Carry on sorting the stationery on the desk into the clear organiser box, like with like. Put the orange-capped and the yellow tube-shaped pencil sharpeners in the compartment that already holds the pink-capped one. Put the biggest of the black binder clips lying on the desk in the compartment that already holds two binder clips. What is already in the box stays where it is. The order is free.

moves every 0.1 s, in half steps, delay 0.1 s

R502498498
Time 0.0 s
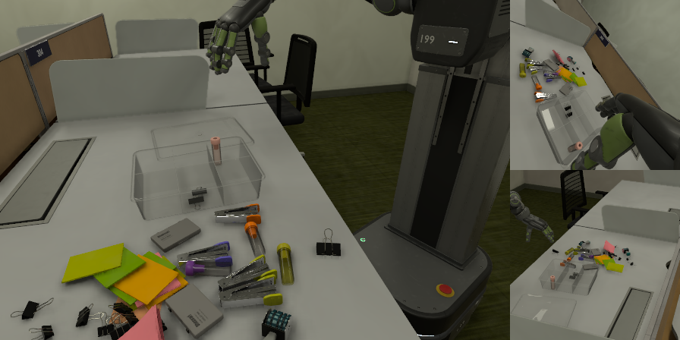C530 R492537420500600500421500439083t516498613i525600610m507602614r489602610l471598591e535484511

Ri499500500m500499500
Ri497500500m499483499r499492502l500498501
Ri495500500m499459487r498467499l501481506
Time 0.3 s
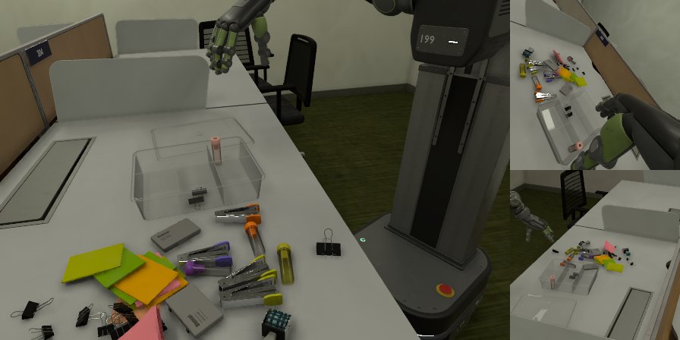C530 R492537420500600500421500439083t516498613i524600610m507601614r489601610l471597591e535484511

Ri494500499m500453466r499447479l502457498
Ri495500499m500470463r500457457l503451476
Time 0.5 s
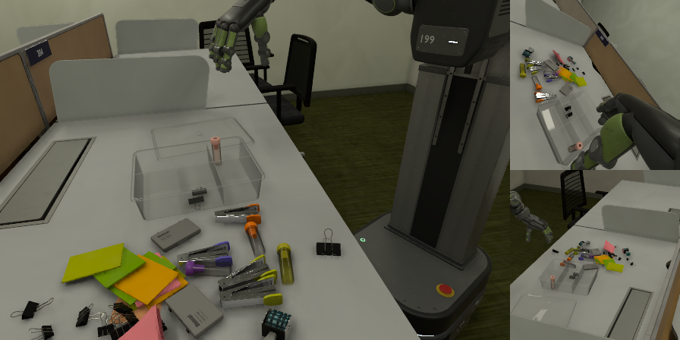C530 R492537420500600500421500439071t516498613i521600610m506571608r487578612l471585596e535484511

Rm501489472r501480457l503469463
Rm501497489l501491472
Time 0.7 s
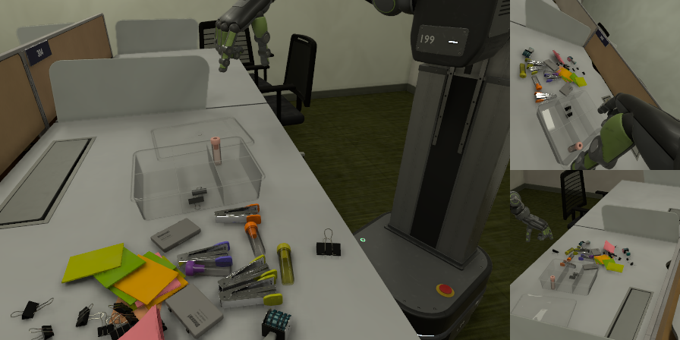C530 R492537420500600500421500439061t516498613i518600609m506552580r487545580l474547580e535484511

Rm500498495l500500489
Rm500500497r500500497l500500495
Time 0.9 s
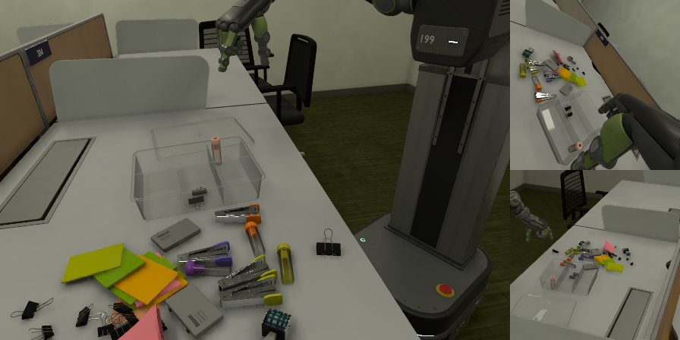C530 R492537420500600500421500439061t516498613i517600609m506550573r488546566l474544561e535484511

R501506490500502500500t500506500i499495502
R504516474498504500500t500512500i499490503m500500499r500500499
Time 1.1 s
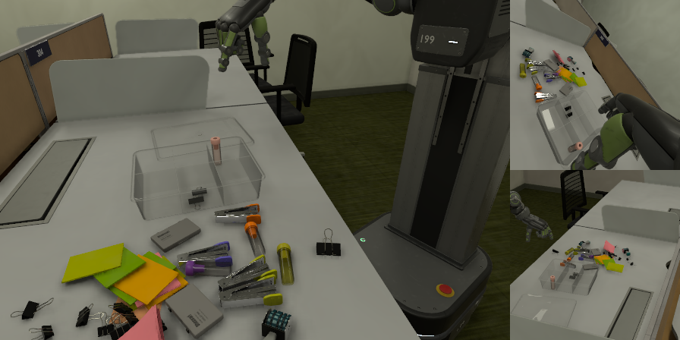C530 R492537420500600500420500439060t516498613i517600609m506550571r488546564l474544559e535484511

R505530454498508500500t500511500
R503540438496510497500t500511500i500491502
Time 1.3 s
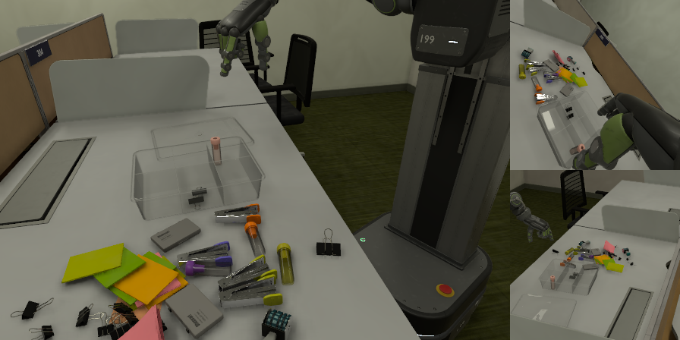C530 R492539417501600499419500441049t516506614i516594611m506550571r488546564l474544558e535483509

R505548424494514497500t500511500i500491502
R506552416492518497500t500510500i500491502
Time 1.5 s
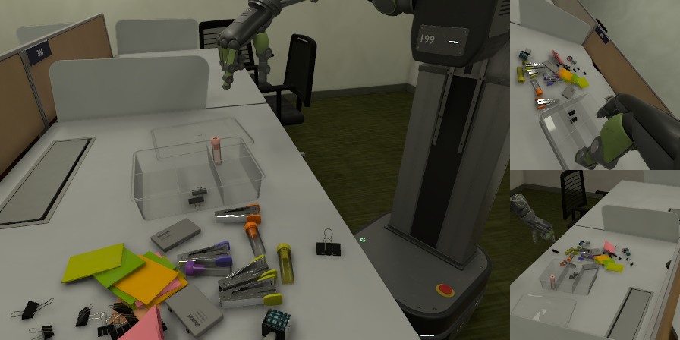C530 R493544410502600498417500444041t516512614i516589612m506550571r488546564l474544558e533480502

R507554412492520497500t500508500i501489501
R507554412490522499500t500507500i501490501e486514401
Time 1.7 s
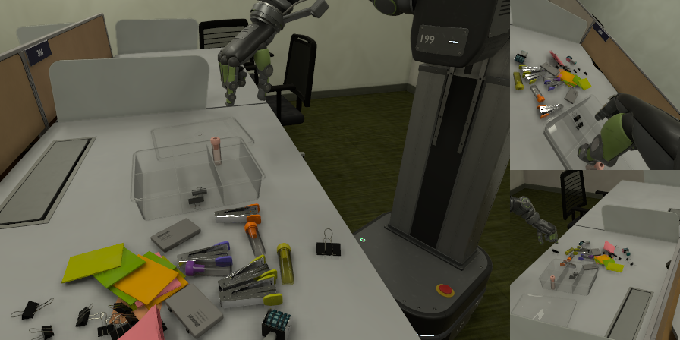C530 R493550401503600496413500450032t516518614i517582613m506550571r488546564l474544558e531479492

R507556412490522499500t500507500
R507556412490522499500t500501499i500499500
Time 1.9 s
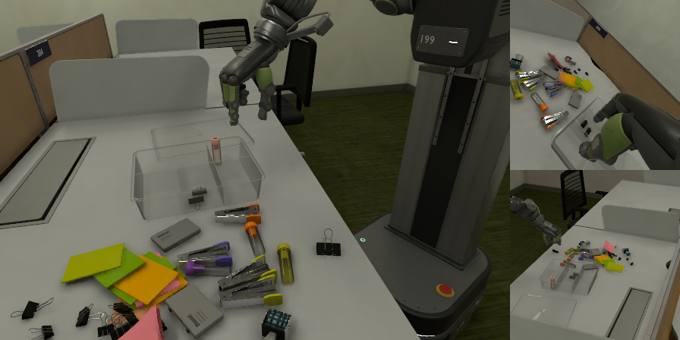C530 R494556392503600493410500457025t516522614i517577613m506550571r488546564l474544558e530480481

R506554414490520499500t501508498i501493500m500500498r500500498l500500499
R506554418490520499500t500500499i500499500m500501500r500501500l500500501
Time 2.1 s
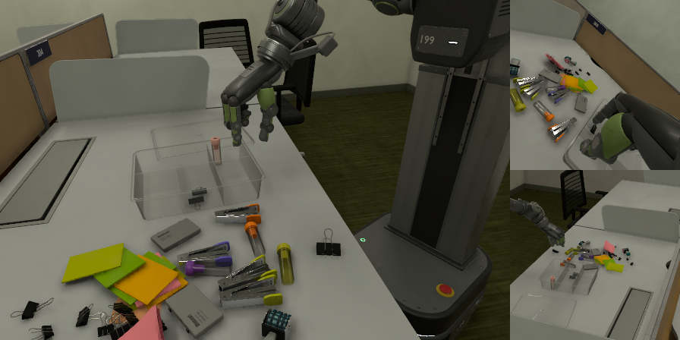C530 R494562383504599489407500464022t516524613i518574613m506550571r488546564l474544558e529483471

R504550428492516501500t500503500i500496500m500500499r500500499l501500500
R505546440494512501500t499500501i499503500m500500501r500500501l500500501
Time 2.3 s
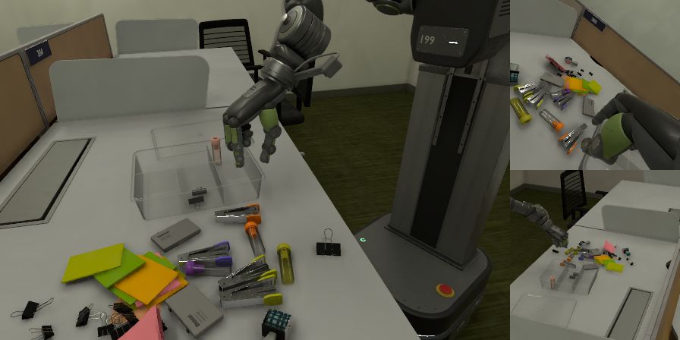C530 R495567374504599486405500470018t517526612i518571613m506550570r488547563l474544558e530487461

R502538458496510501500
R502532474496508501500
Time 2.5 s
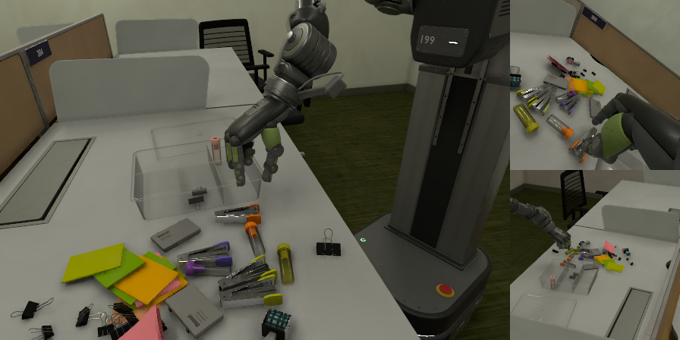C530 R495572368503599484404499474018t516527613i518572613m506550570r488546563l474544558e532491454

R502520488i500501500
hold
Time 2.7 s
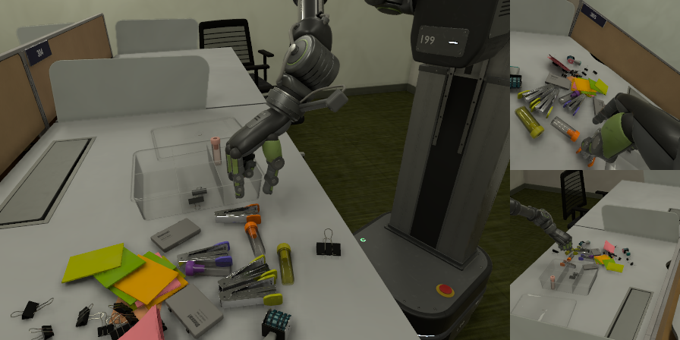C530 R495575366503599483403499476019t516527613i518574613m506550571r488546564l474544558e533495450

R500498500500500500500
hold
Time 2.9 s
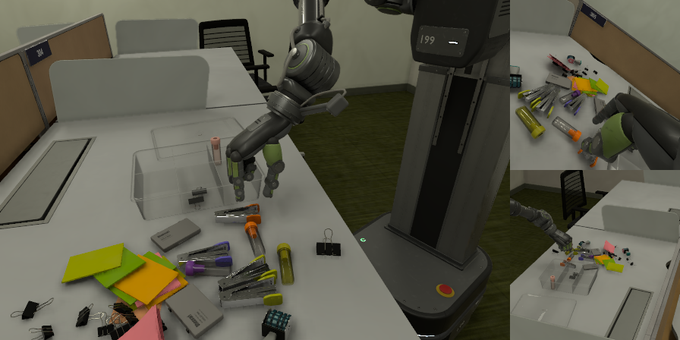C530 R495576366502599483403498476019t516527613i518573613m506550571r488546564l474544558e533496449

hold
hold
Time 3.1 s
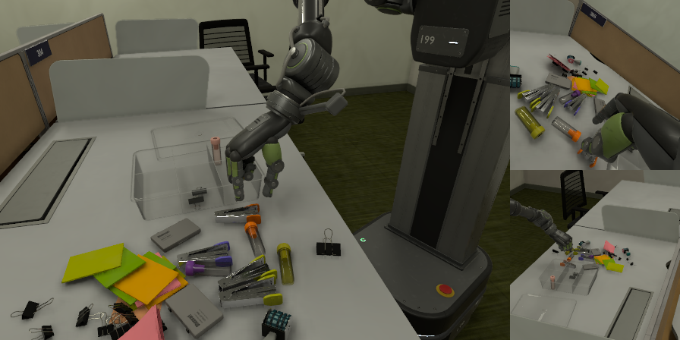C530 R495576366503599483403499476019t516527613i518574613m506550571r488546564l474544558e533496449

hold
hold
R504496501
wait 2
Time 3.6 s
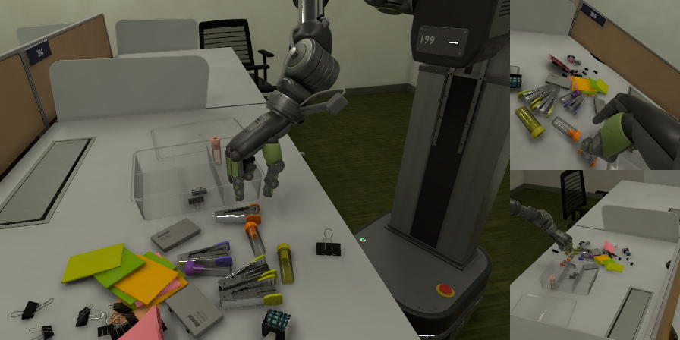C530 R495576366503599483403499476019t516527613i518574613m506550571r488546564l474544558e533496449

hold
R499508490e499518494
R499522480
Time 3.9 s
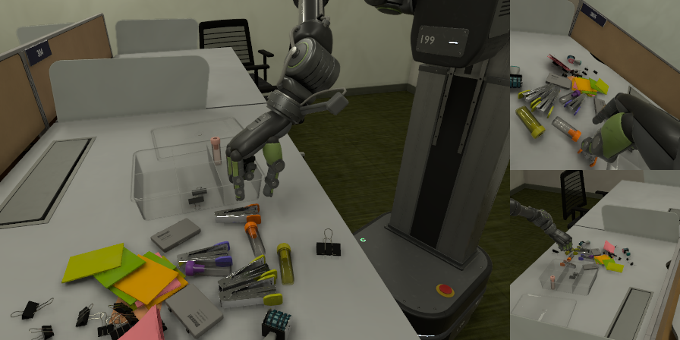C530 R495576366503599483403499476019t516527613i518574613m506550571r488546564l474544558e533495449

R498540471
R497546467502500500500
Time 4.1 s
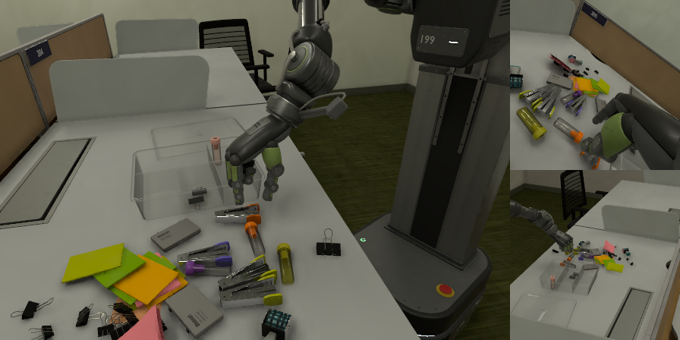C530 R495578364503599483403499476019t516527613i518574613m506550571r488546564l474544558e533499448

R499546476
R500540488500500502500
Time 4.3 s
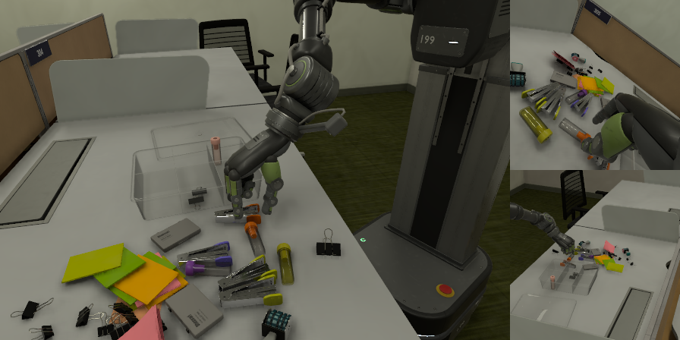C530 R494583361503599484403499476019t516527613i518574613m506550571r488546564l474544558e535504444

R500532498
R502522500
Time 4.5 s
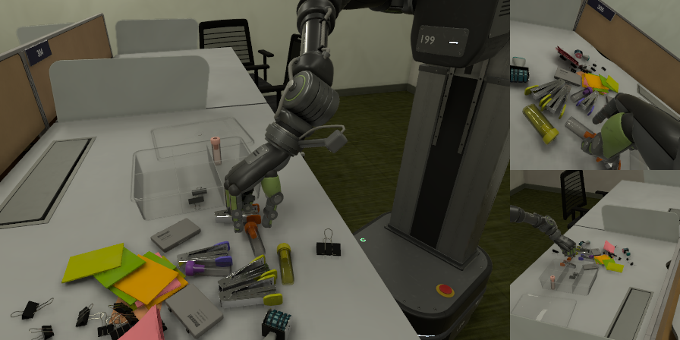C530 R494587359503599484403499476019t516527613i518574613m506550571r488546564l474544558e537508442

R500514500
R502508500
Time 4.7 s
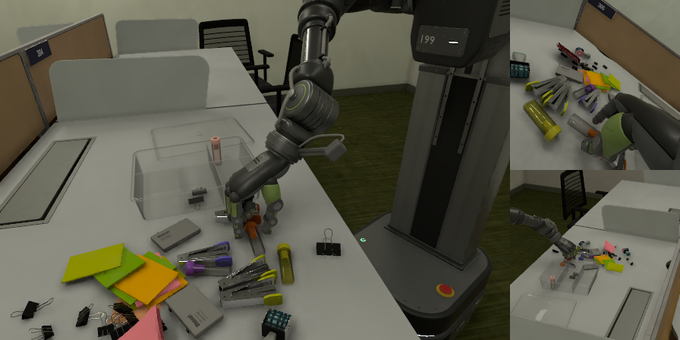C530 R494590359502599484403499476019t516527613i518574613m506550571r488546564l474544558e537510441

hold
hold
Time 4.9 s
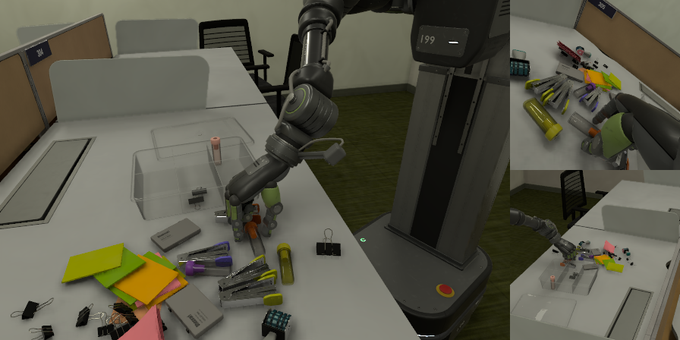C530 R494591359502599484403499476019t516527613i518574613m506550571r488546564l474544558e537510441

Rt500503500i500499500
Rt501505500i501494500
Rt500505500i501491499
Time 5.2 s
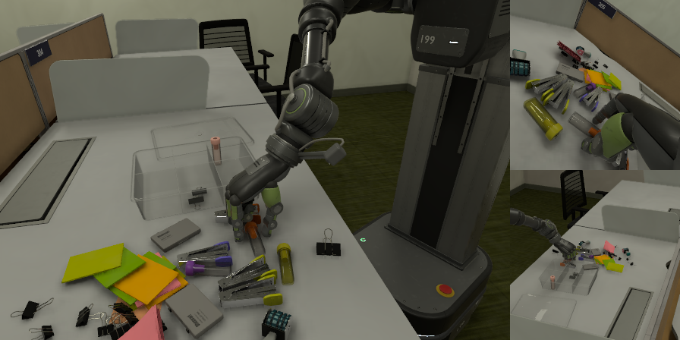C530 R494591359502599484403499476018t516528613i518573613m506550571r488546564l474544558e537510441

Rt500505500i500496500
Rt500505500i500497500
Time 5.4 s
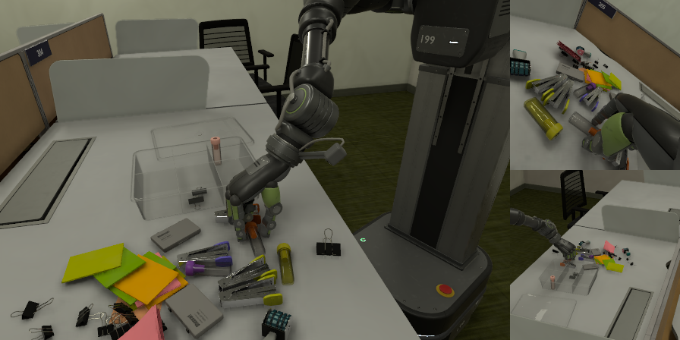C530 R494591359502599484403499476012t516530613i518568613m506550571r488546564l474544558e537510441

Rt500505500i500499500
Ri500497500
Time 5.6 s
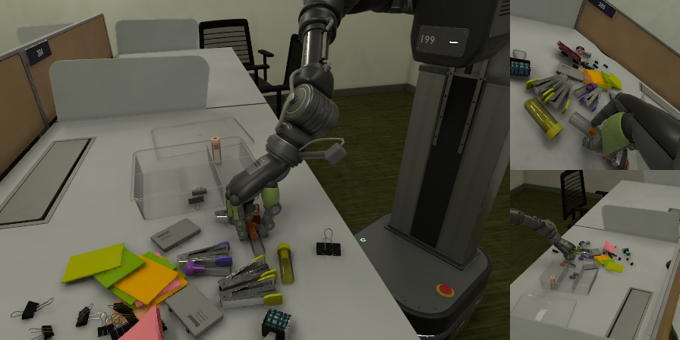C530 R494591359502599484403499476010t516533614i518567613m506550571r488546564l474544558e537510441

Rt500506498i500497499l500500499
Rt501510497i501493499m500500498r500500498l500500498
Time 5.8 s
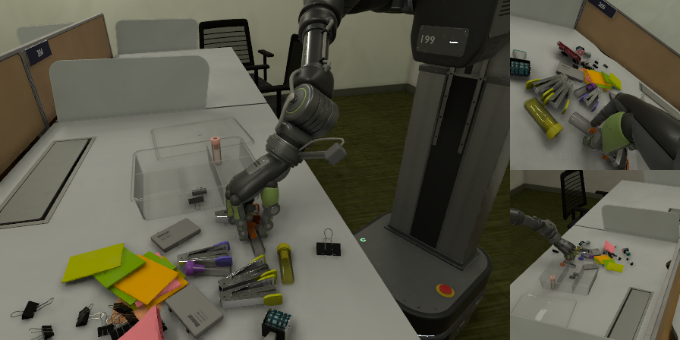C530 R494591359502599484403499476008t516534614i519566613m506550571r488546564l474544558e537510441

Rt502512496i502490498m500500497l501500498
Rt501509497i501491498r500500498l501500498
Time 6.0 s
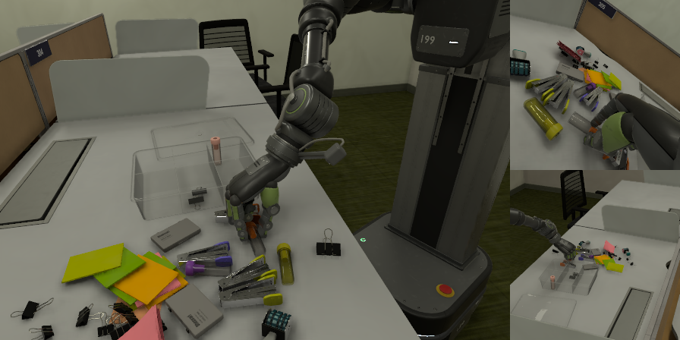C530 R494591359502599484403499476006t516536613i519566613m506550570r488546563l474544558e537510441

Rt501505498i500495499m500500497r500500498l501500498
Rt501504499i500497500r500500498l500500498
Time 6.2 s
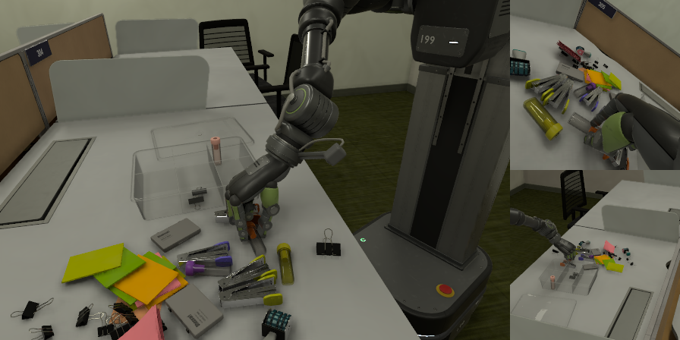C530 R494591359502599484403499476005t516536613i519565613m506550568r488546562l475544556e537510441

Rm500500497r500500498l500500498
Ri501495499r500500498
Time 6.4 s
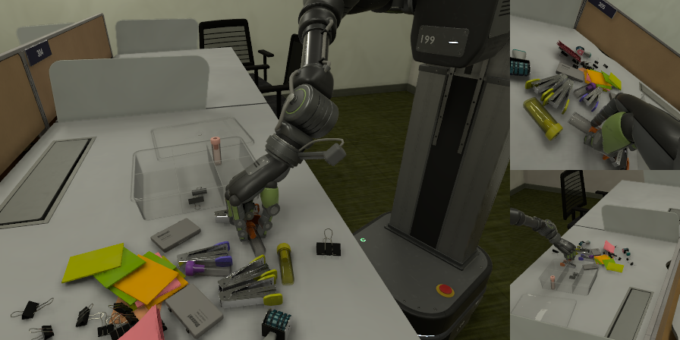C530 R494591359502599484403498476006t516536613i519566613m506550567r488546560l475544555e537510441

hold
R502496500i500498500l500501500
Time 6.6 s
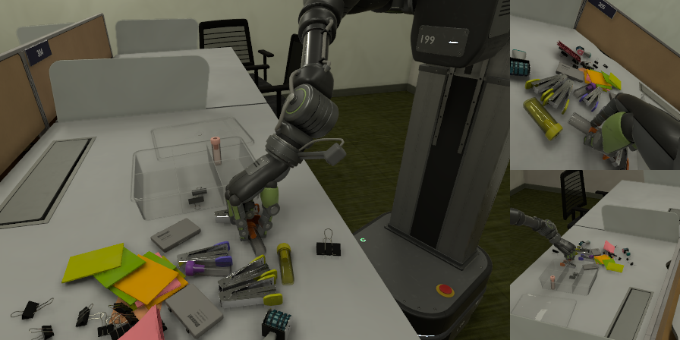C530 R494591359502599484403498476006t516535613i519565613m506550565r488546559l475544554e537510441

R502486500i500499500
R502472500500498500500t502505498m500500501
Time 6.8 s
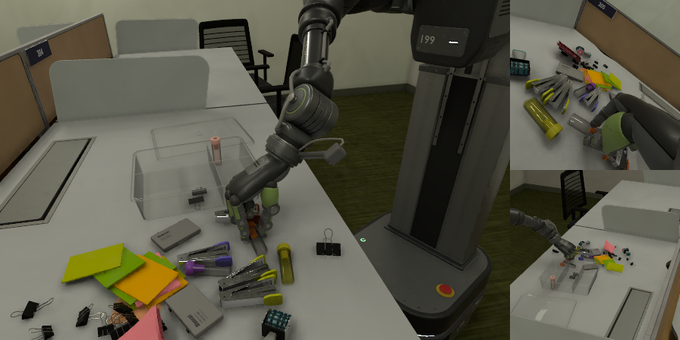C530 R494591359502599484403499476007t516534614i519564612m506550565r488546559l475544554e537510441

R502456502502494502500
R499442506504486503500
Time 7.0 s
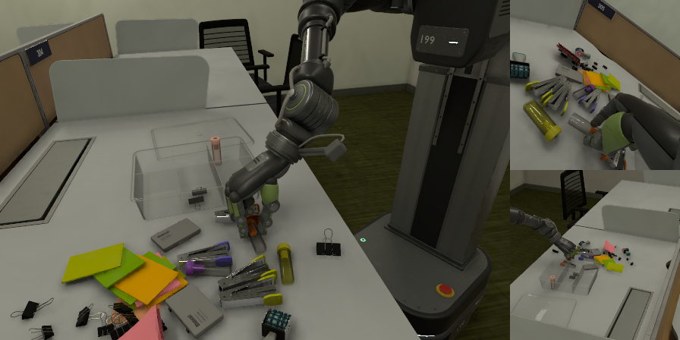C530 R494589359502599484403499476007t516535613i519565613m506550565r488546559l475545554e537508441

R498430512504476503500e476454537
R495430523505470505500t501505499i500497499
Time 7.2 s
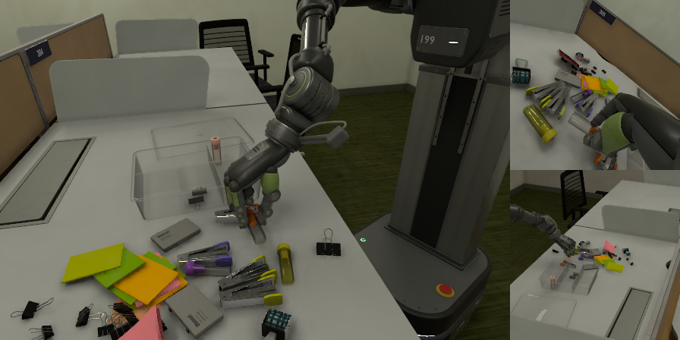C530 R494583360502599485404498472007t517535613i519566613m506550565r488546559l475545554e536504443

R491436537505466507500i500496499m500500499
R489450547505464507500t501507498i501494499r500501499l500500499
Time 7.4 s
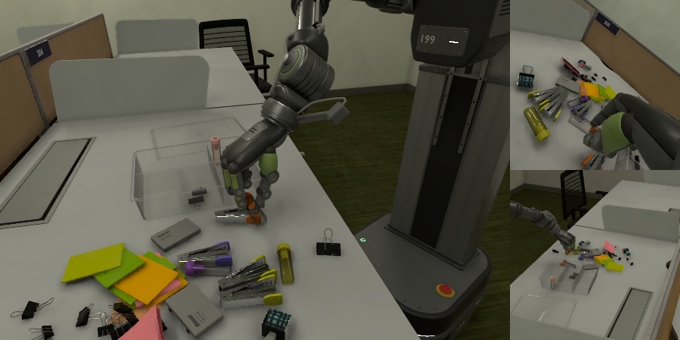C530 R494576362502599487408497461007t517535613i519566613m506550566r488546559l475545554e533499448

R488464555505462507500t501505499i501496500
R487478561505464507500
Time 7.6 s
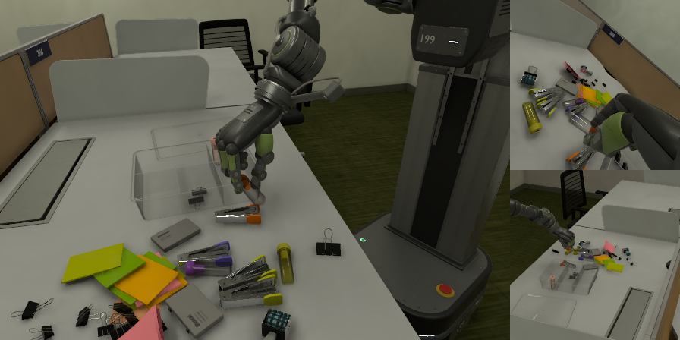C530 R492570366501599489414495450006t517535613i519566613m506550565r488547558l474545554e530494455

R485488562505464507500t500504499i500496499e479490574
R485496561505464507500t501506498e482500572
